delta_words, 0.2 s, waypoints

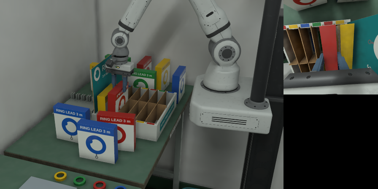R -93 611 1353, -4 100 2, -94 -4 33, 35. Base. Camera 772, 0 43 90, 100 -1 0

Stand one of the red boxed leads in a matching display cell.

R down 16 tipaway 0 close 4 B500500500
